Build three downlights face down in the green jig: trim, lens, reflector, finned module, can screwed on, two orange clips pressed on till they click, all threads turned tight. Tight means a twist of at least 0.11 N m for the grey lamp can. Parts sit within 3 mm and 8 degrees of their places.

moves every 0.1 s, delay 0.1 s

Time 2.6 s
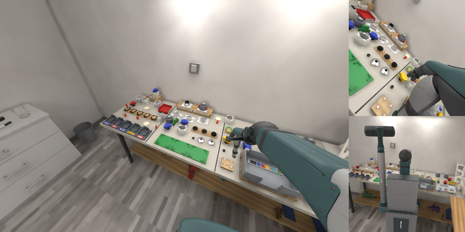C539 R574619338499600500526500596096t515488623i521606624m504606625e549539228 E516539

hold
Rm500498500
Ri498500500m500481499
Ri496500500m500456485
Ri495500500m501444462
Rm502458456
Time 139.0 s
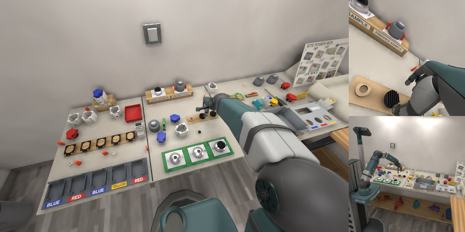C556 R548642356500600500505500600034t515513624i515580626m506543574e546549248 E576555

R500526500
R500522500
R500516500
R500511500
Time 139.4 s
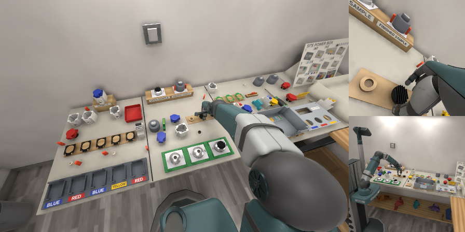C556 R548652356500600500505500600034t515513624i515580626m506543574e546552251 E576555

R500506500
hold
hold
Rt500505500i500495500
hold
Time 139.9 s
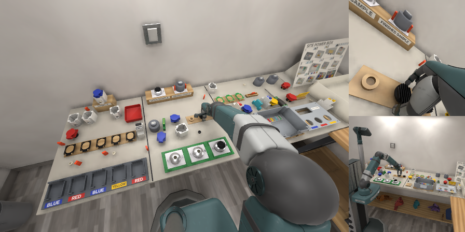C556 R548654356500600500505500600033t515513624i515580626m506543574e546553253 E576555

Ri500495500
Rt500504500i500494500
Rt500504500i500494500
Rt500504500i500493500
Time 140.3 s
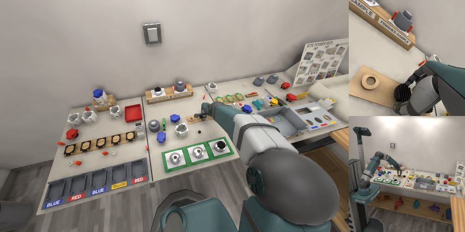C556 R548654356500600500505500600026t515518624i515575626m506543574e546553253 E576555

Rt500502500i500496499
Rt501506499i501493498m500500498
Rt501508499i501491498m500500497
Rt501509498i501490498m500500497
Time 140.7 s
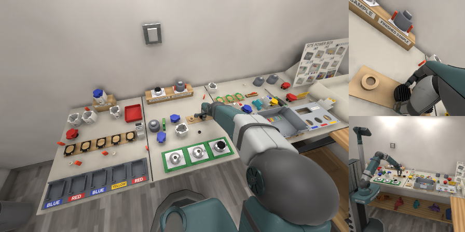C556 R548654356500600500505500600024t515519625i515572626m506543574e546553253 E576555

Rm500500497
Rt500508499m500500497
Rm500500497
R500497499
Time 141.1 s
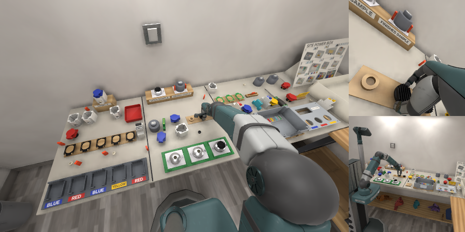C556 R548654356500600500505500600023t515520624i515572625m507543570e546553253 E576555

R500486499m500500497
R500472499
R499457496
R498450490i501491499m500500497
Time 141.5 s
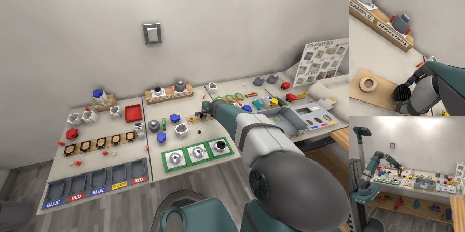C556 R548649356500600500505500600023t515519625i515571625m507543567e546551250 E576555

R494457473500499500500
R490471456
R487486445499498500500m500501499
R486495442499498500500
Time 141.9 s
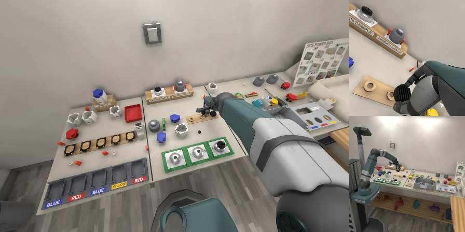C556 R546632346500600501504499600023t515519625i515571626m507543564e545542236 E576555

R485500441499497500500
R485501440499497500500
R485501440499497500500
R485504441499497500500
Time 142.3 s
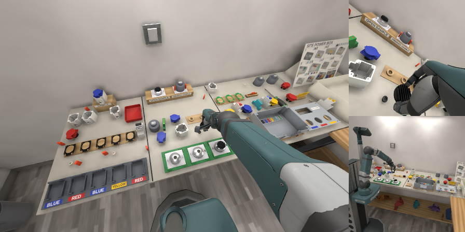C556 R540631322500600501500499600024t515519625i515571626m507544563e544534216 E576555

R486514449499496500500
R488525458499497500500
R492529472499498500500
R496525484
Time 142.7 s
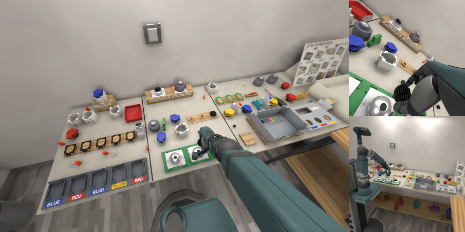C556 R535636301500600501496499600024t515519625i515571626m507544563e543531201 E576555

R498516494
hold
hold
hold
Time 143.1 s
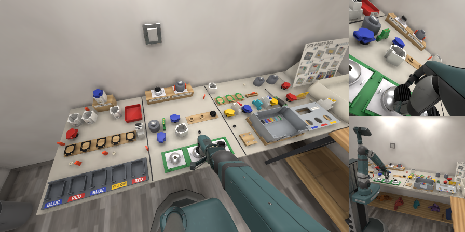C556 R534643297500600500495500600024t515519625i515571626m507544563e543531203 E576555

R500500500
hold
hold
R500500500500500500500
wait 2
R499506500
R498511500
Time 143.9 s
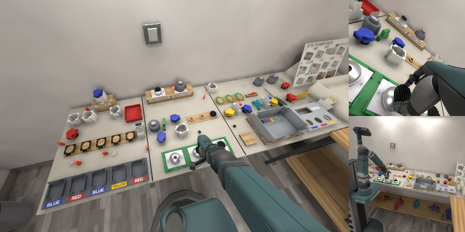C556 R534643297500600500495500600024t515519625i515571626m507544563e543531203 E576555

R499511501
R499508500
hold
R500502500
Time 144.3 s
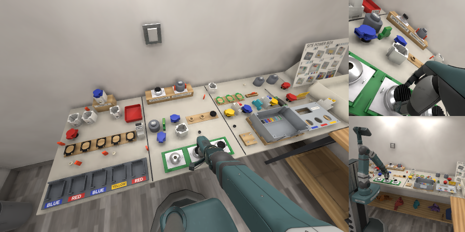C556 R534647297500600500495500600024t515519625i515571626m507544563e543532207 E576555

hold
R500500500
Rt501506499i501494499
Rt500502500i500498500
Rt500499500i500501500
Rt500497500i500503500
Rt500495500i500505500
Rt500492499i500510499m500499505
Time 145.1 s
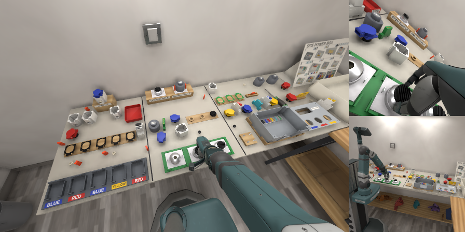C556 R534647297500600500495500600026t515517625i515573626m507544563e543532207 E576555

Rt500496500i500507500m500499507
Rt500499500i500503500m500499507
Rm500500506
hold
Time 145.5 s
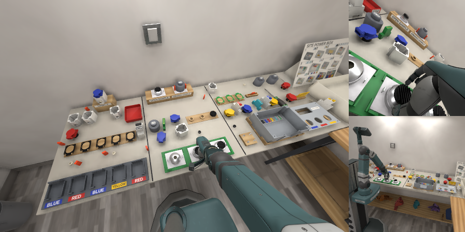C556 R534648297500600500495500600035t515512624i515581626m507543570e543532207 E576555

Rm500501503
hold
hold
R500488503
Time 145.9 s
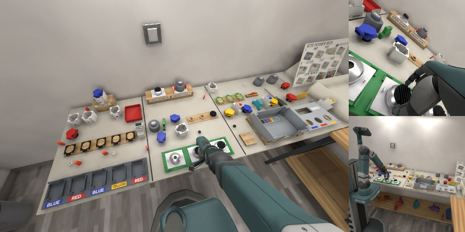C556 R534648297500600500495500600034t515513624i515580626m507544574e543532207 E576555

R501476506
R505464510500501500500
R510462516500503500500
R517472529500504500500
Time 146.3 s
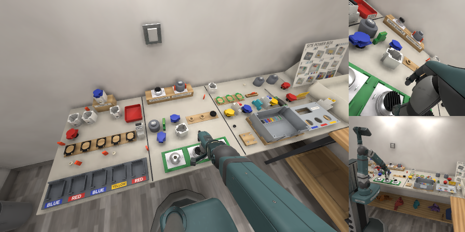C556 R535637300500600500496500600034t515513624i515580626m507544574e543531202 E576555

R522486541500505500500
R525496549500506500500
R527499549500506500500
R527500548500505500500
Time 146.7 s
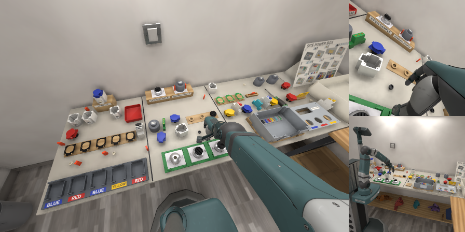C556 R543631317500600500503500600034t515513624i515580626m507544574e544532210 E576555

R527500548501505500500
R527500549501504500500
R527500549501504500500
R526501549501504500500
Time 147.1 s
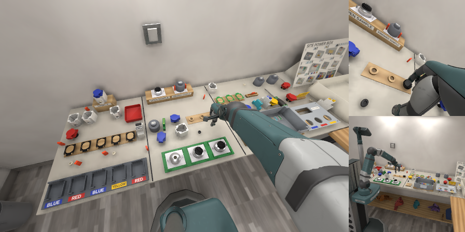C556 R554631337500600499510501600034t515513624i515580626m507544574e546537228 E576555

R526503548501503500500
R524510544501503499500
R521518539501502500500
R514524526501502500500
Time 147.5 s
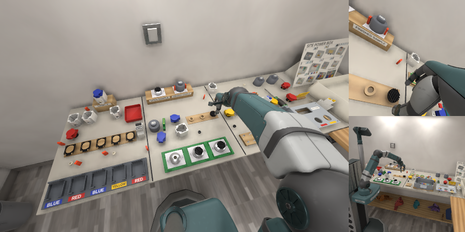C556 R563634356500600499514501599034t515513624i515580626m507544574e550547244 E576555

R508524513
R503514503
R501506500
hold
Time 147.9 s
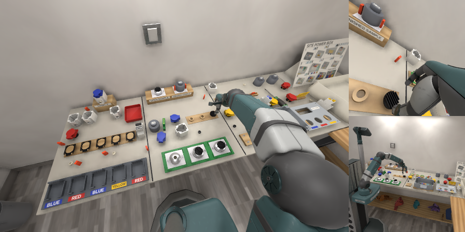C556 R566641361500600500516500599034t515513624i515580626m507544574e552553252 E576555

hold
R499500499
R499503498
R499513498
R500523499
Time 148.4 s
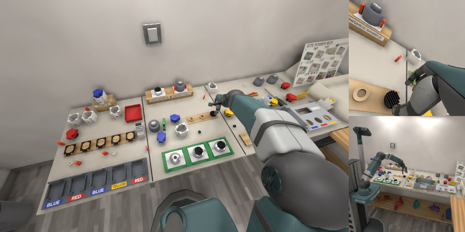C556 R566642361500600500516500599034t515513624i515580626m507544574e553554252 E576555

R500526500
R500522500
R500515499
R500511499
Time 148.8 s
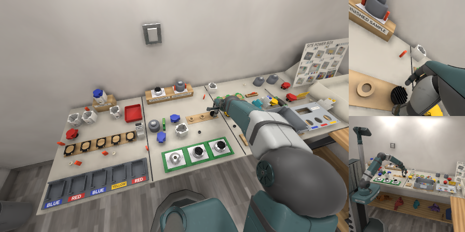C556 R566651360500600500516500599034t515513624i515580626m507544574e553556255 E576555

R500506500
hold
hold
Rt500505500i500494500
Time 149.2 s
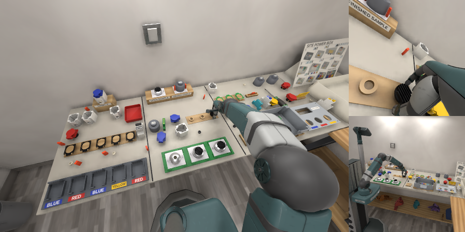C556 R566654360500600500516500599034t515513624i515580626m507544574e553557256 E576555

hold
hold
Rt500504500i500493500
Rt500504500i500493500
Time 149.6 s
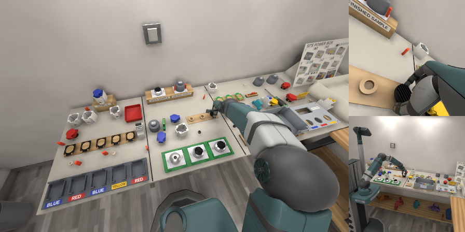C556 R566654360500600500516500599026t515518625i515574626m507544574e553557256 E576555

Rt500504500i500496500
Rt500501500i500496499
Rt501504499i501492498m500500499
Rt500508498i501488497m500500497
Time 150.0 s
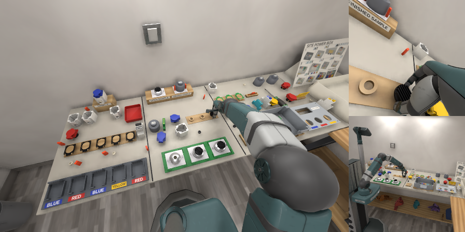C556 R566654361500600500516500599024t515519625i515573626m507544574e553557256 E576555

Ri501489498
Rm500500497
Rm500500497
Rt501507499m500500497
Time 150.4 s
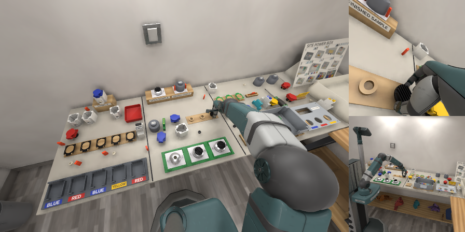C556 R566654361500600500516500599023t515520624i515572626m507544571e553557256 E576555

Rm500500497
hold
R500497499t500507499m500500497
R500486499
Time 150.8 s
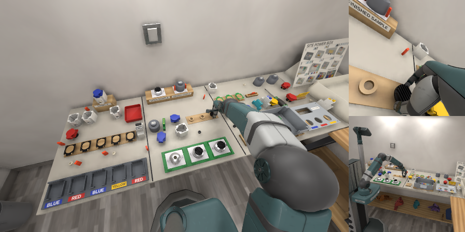C556 R566654360500600500516500599023t515520624i515572626m507544567e553557256 E576555

R500472499
R498457497m500500497
R495451492500499500500
R487457478500498500500
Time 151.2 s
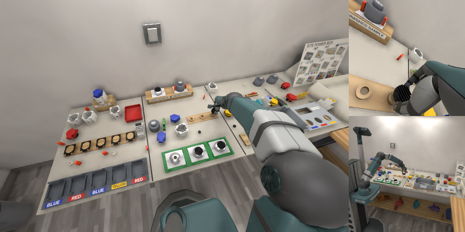C556 R565642360500600500516500599023t515519624i515571626m507544564e552553252 E576555

R478470464500497500500
R472485455500496500500
R470494452499495500500
R469499451499495500500
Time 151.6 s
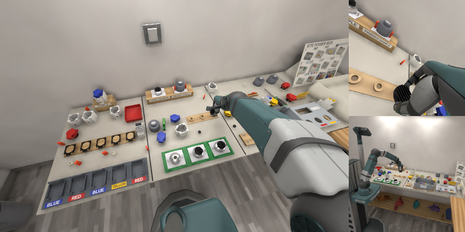C556 R557631345500600501511499599023t515519624i515571626m507544563e549543238 E576555

R469500450499495500500
R469501449499495500500
R468501450499494500500
R468501451499493500500
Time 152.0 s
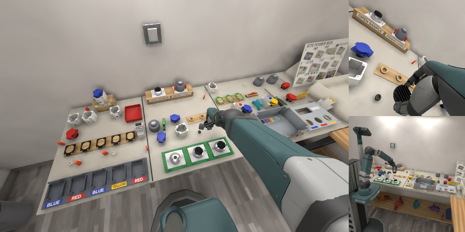C556 R545631324500600501504499600023t515519624i515571626m507544563e545535221 E576555

R468500451499493500500
R468500451499493501500
R469500453499492501500
R474501461499493500500
